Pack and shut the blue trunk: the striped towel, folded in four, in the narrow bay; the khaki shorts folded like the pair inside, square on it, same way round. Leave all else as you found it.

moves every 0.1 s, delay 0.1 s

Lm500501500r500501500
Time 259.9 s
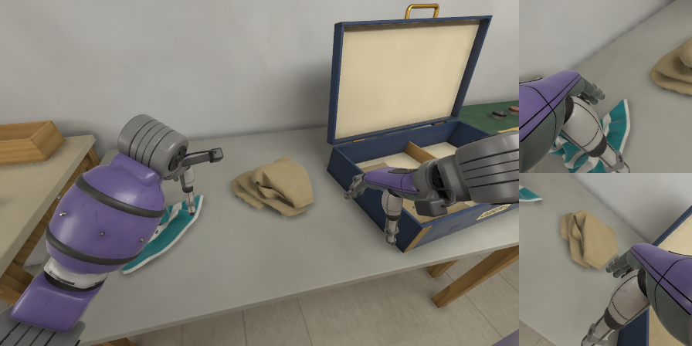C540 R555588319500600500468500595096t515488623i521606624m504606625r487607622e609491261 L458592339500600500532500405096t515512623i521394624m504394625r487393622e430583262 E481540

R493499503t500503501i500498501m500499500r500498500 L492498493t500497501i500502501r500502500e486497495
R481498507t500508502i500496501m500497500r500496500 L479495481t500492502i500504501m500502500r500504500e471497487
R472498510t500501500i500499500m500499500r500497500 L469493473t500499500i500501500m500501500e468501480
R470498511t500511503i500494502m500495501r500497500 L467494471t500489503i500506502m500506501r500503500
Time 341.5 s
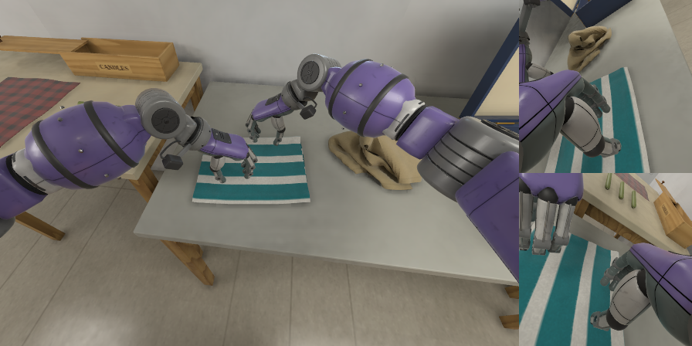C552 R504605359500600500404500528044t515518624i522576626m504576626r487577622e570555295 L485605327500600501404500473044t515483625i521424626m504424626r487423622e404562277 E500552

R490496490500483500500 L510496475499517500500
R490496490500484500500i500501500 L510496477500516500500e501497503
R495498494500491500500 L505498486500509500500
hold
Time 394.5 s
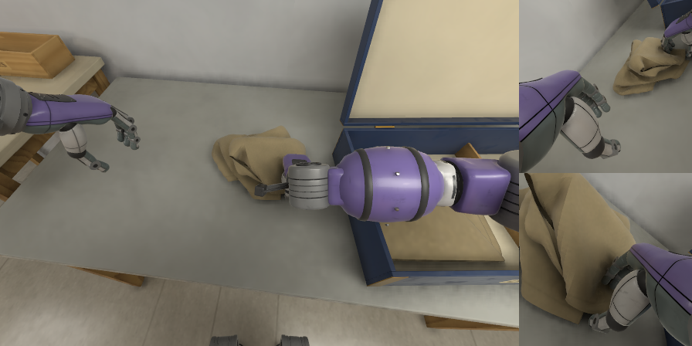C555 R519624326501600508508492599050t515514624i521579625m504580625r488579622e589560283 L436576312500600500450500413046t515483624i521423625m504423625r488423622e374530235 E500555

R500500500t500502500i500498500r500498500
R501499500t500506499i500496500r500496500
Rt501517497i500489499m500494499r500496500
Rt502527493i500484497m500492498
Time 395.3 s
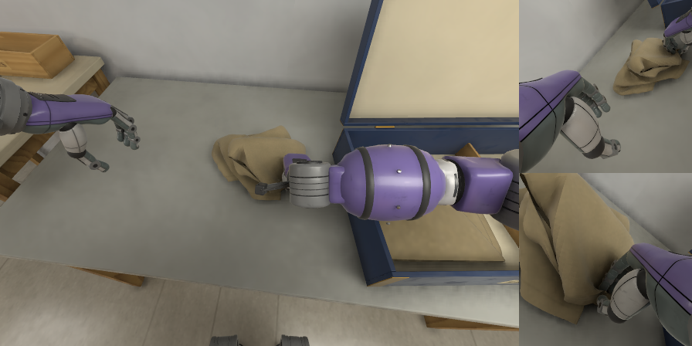C555 R519624326501600507508493599010t517541619i521562623m504569623r488570622e589560283 L436575312500600500450500413046t515483624i521423625m504423625r488423622e374530235 E500555

Rt498482504i500510502m500504501r500504500
Rt499485503i500509502r500504500
Ri500507501
Ri500505500
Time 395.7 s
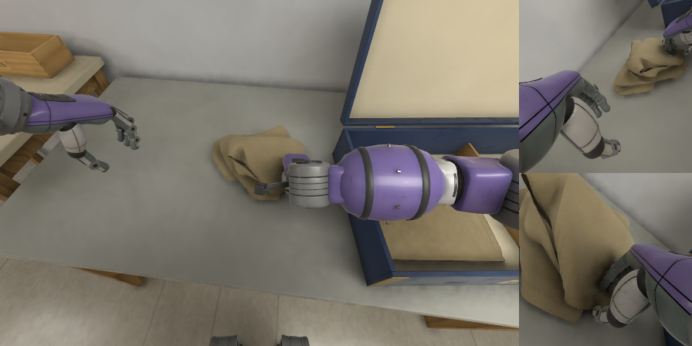C555 R519624326501600507508493599035t515523624i521572625m504573625r488573622e589560283 L436575312500600500450500413046t515483624i521423625m504423625r488423622e374530235 E500555

hold
Rt500502500i500499500m500498500r500498500
Rt500506499i500497500m500499500r500494500
Rt500502500i500499500m500498500r500498500
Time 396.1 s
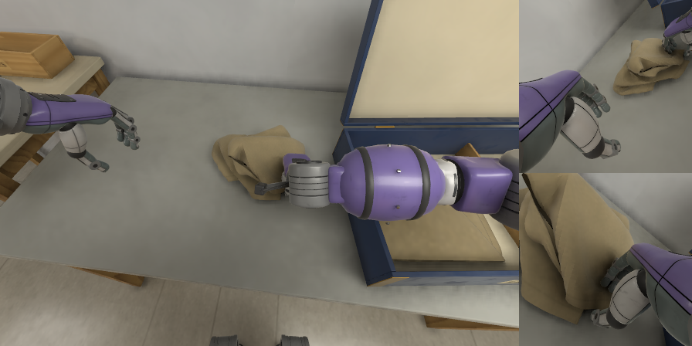C555 R519624326501600507508493599037t515521624i521574625m504573625r488573622e589560283 L436576312500600500450500413046t515483624i521423625m504423625r488423622e374530235 E500555

Rt500503500i500499500r500497500
Rt500508498i500496499m500497499r500497500
Rt500499500i500499500m501500500r500499500
Rt500506499i500496500m500498500r500497500
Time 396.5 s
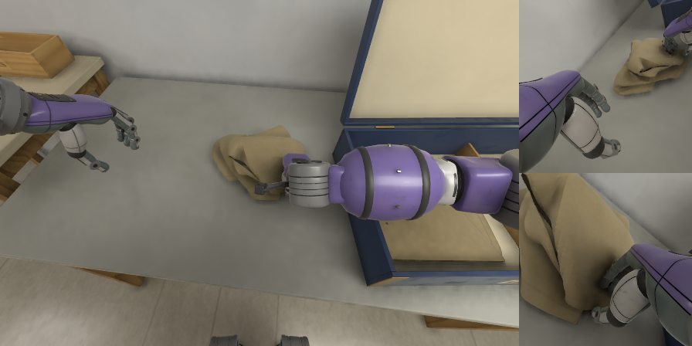C555 R519624326501600507508493599027t515528623i521570625m504570625r488568622e589560283 L436576312500600500450500413046t515483624i521423625m504423625r488423622e374530235 E500555

Rt500496502i500500501r500502500
Rt500501500i500499500m500499500r500498500
Rt500507498i500495499m500497499r500497500
Rt501513496i500492498m500496499
Rt501514496i500492498m500495499
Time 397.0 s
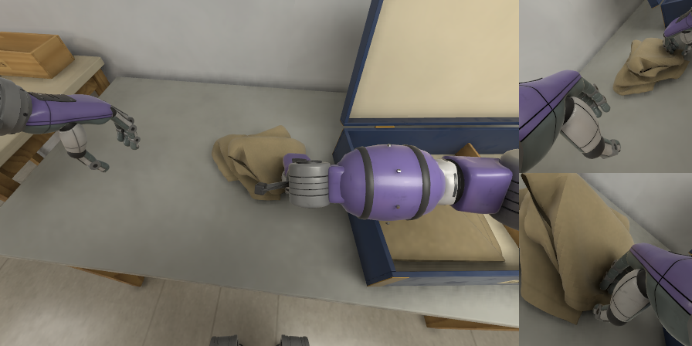C555 R519624326501600507508493599021t515531623i521567625m504568624r488566622e589560283 L436576312500600500450500413046t515483624i521423625m504423625r488423622e374530235 E500555

Rt501513496i500493498m500495499r500498500
Rt501515495i500491498m500494499
Rt502515494i500490497m500494498r500498500
Rt502514494i500490496m500494498r500497500
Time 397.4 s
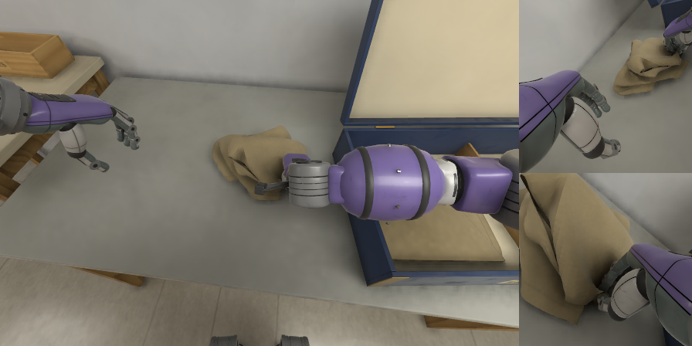C555 R519624326501600507508493599001t516545619i521560624m504562623r488563622e589560283 L436576312500600500450500413046t515483624i521423625m504423625r488423622e374530235 E500555

Rt502515494i499488496m500494499r500496500
Rt502514494
Rt502516493i499486496m500494499r500497500
Rt503517492i500484495m501493498r500497500
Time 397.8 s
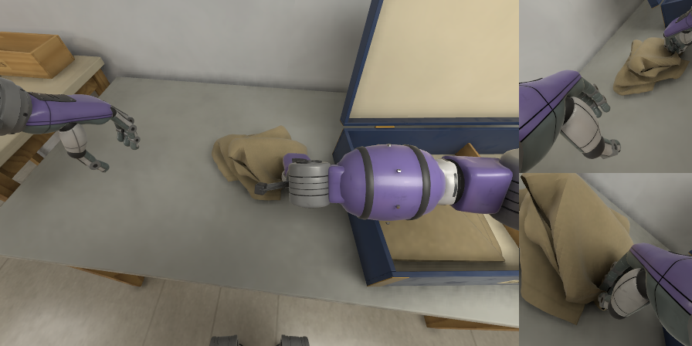C555 R519623326501600507508493599000t516546620i520560624m504560624r488559622e589560283 L436576312500600500450500413046t515483624i521423625m504423625r488423622e374530235 E500555

Rt503518491i500484494
Rt503519490i500483493m501493497r500497500
Ri499482493m500493497
Rt503520490
Rm500493497
Rm500493498r500499500
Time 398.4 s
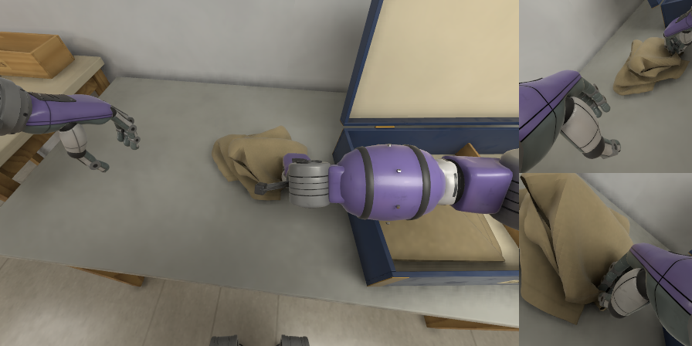C555 R519623326501600507508493599000t516547620i521560625m504557624r488555622e589560283 L436576312500600500450500413046t515483624i521423625m504423625r488423622e374530235 E500555

Rt503520489i498481492m500492497
Rt503521489
Rr500499499
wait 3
R499494500i501480492
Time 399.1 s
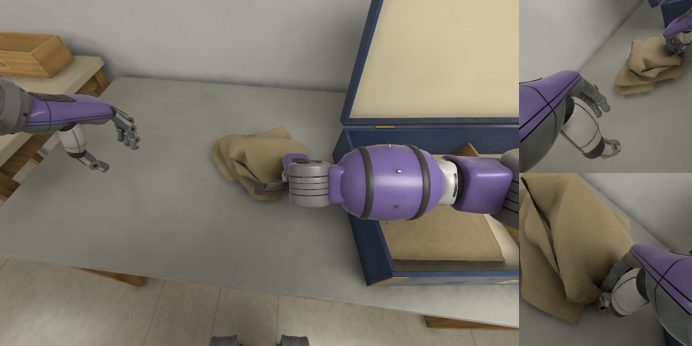C555 R519623326501600507508493599000t514547620i519560625m503556624r488554621e589560283 L436576312500600500450500413046t515483624i521423625m504423625r488423622e374530235 E500555

R498487500
R497483500
R497483500e499491505
R497483500r500499500e499490505
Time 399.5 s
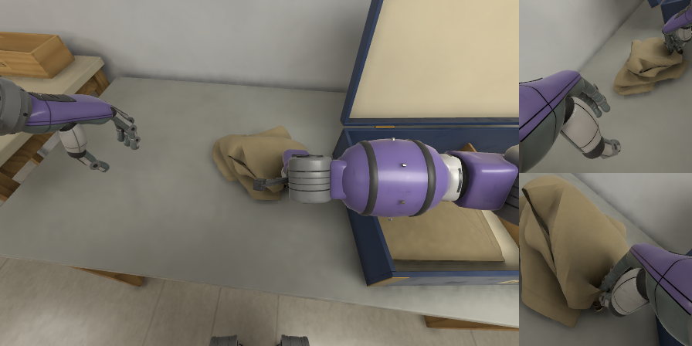C555 R518619326501600507508493599000t515548620i520560625m504553623r488554621e589559283 L436576312500600500450500413046t515483624i521423625m504423625r488423622e374530235 E500555

R497483500t504521489i500479492
R497484500
R497484501m501497500
R497484500
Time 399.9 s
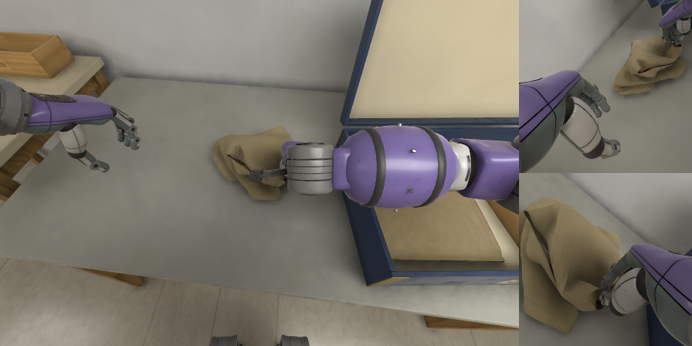C555 R517611326501600507508493599000t515550620i522560626m504551622r488553621e589555286 L436576312500600500450500413046t515483624i521423625m504423625r488423622e374530235 E500555

R496483500t504520489i498478491r500499500
R494480499501499500500m500496498
R492478498502498500500e496489507
R491478498502498500500r500499500
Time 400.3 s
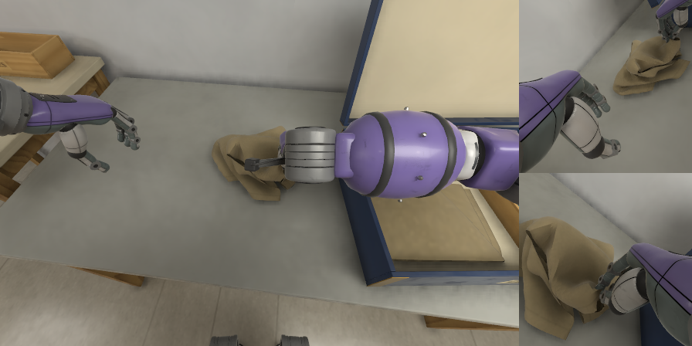C555 R515604326501600508508492599000t516551619i527557625m505551623r488552621e588553287 L436576312500600500450500413046t515483624i521423625m504423625r488423622e374530235 E500555

R491477498503498500500m500495498
R491477498503498500500
R491478498503498500500i493485493r500499500
R490478498503498500500t503509495
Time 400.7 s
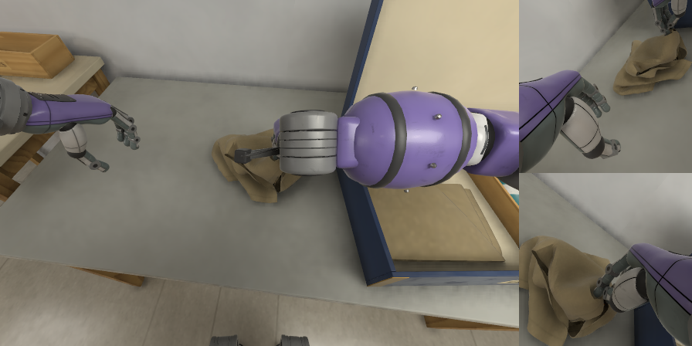C555 R511594325500599512505488599000t516560615i524546621m504550622r488551621e586548290 L436575312500600500450500413046t515483624i521423625m504423625r488423622e374530235 E500555

R490477498502497500500i497493497e493487507
R491478498502498499500e493485508
R492479498503498500500i498491496
R495486499m501496498r500501500
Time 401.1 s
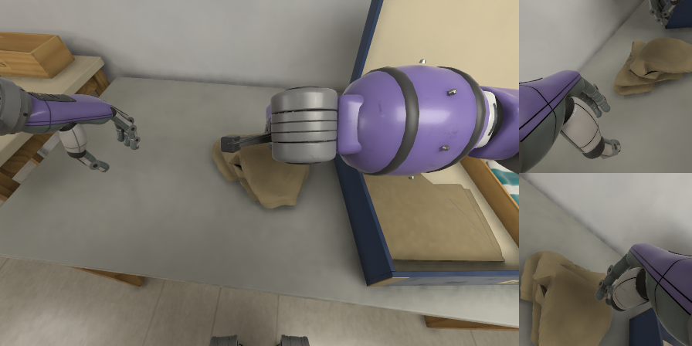C555 R507584324500599516501484599000t514561615i522547622m503550622r488550621e583543293 L436576312500600500450500413046t515483624i521423625m504423625r488423622e374530235 E500555

hold
hold
hold
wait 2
R502505499499500500500i496493496
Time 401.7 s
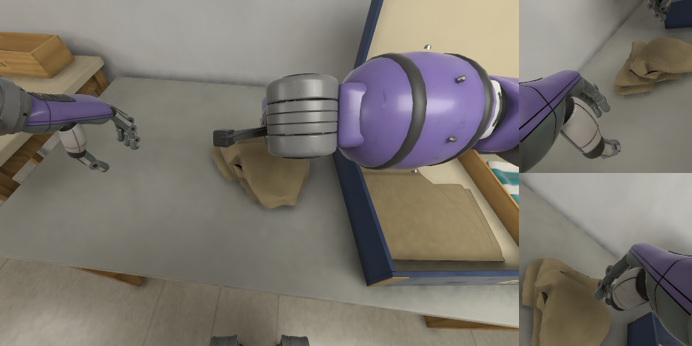C555 R506580324500598517500483598000t515561615i524546622m504549622r488551621e582542294 L436575312500600500450500413046t515483624i521423625m504423625r488423622e374530235 E500555

R504510499t502499500i497498499m500503500r499506502
R504512499499501500500t500474508i499516503m499519503r499520502
R504511499498501500500t499453510i502531504m498531503r500530501
R504511499498501500500t499454510i500530503m500527503r501523499
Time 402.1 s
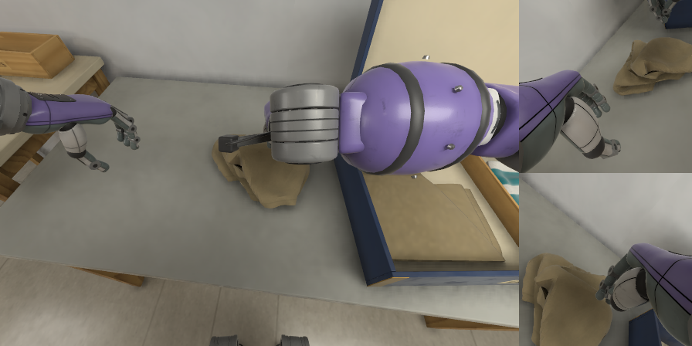C555 R507585324500599516501484599000t514560614i522549622m503555622r487563623e583544292 L436575312500600500450500413046t515483624i521423625m504423625r488423622e374530235 E500555

R505511499t500460509i500528504
R505512499499501500500t502481500i498513500m502509500r500507499
R505512499498501500500
R504511499
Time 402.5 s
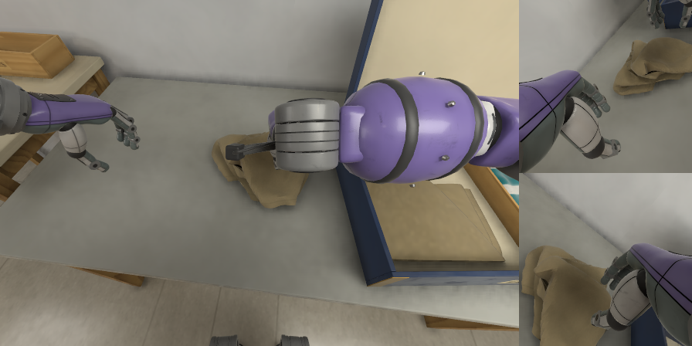C555 R509589323500599514502486599049t513516625i522580626m504579625r488582622e585546291 L436575312500600500450500413046t515483624i521423625m504423625r488423622e374530235 E500555

R504511499498501500500
R504512499
R504511499499501500500e504500498
R505511499499501500500e504501497
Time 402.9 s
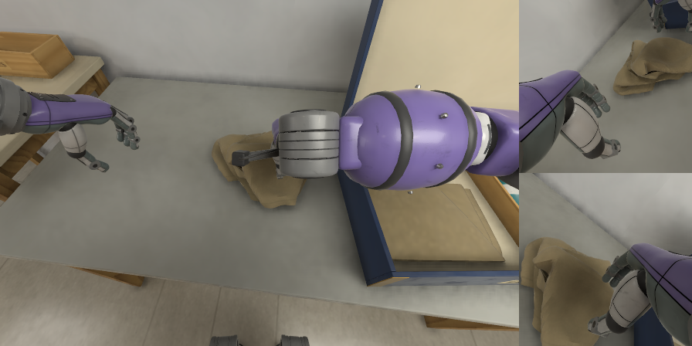C555 R511594323500599511503489599060t515509624i521584626m504584625r487585622e586549290 L436575312500600500450500413046t515483624i521423625m504423625r488423622e374530235 E500555

R505511499498500500500
R504512499498500500500
R504512499498501500500
R505511499
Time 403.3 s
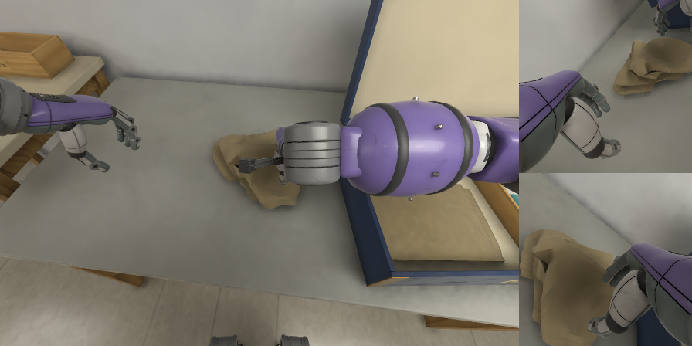C555 R513599322500600509504491600060t515509624i521584626m504584625r487585622e588550288 L436576312500600500450500413046t515483624i521423625m504423625r488423622e374530235 E500555

R505511499499501500500
R503512499
R501512500
R501512500
